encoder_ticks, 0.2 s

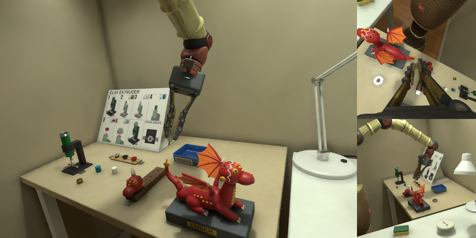R joints -21 48 11 70 5 84 -32, 562 228 195, -55 -12 -83, -67 66 35, 9. Torso joints 253. Camera 276 -184 371, 58 77 -27, 77 -62 -11
1812,2598,2175,2846,2103,3005,1688,9,253

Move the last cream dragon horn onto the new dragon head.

1821,2603,2194,2862,2203,2958,1727,0,253
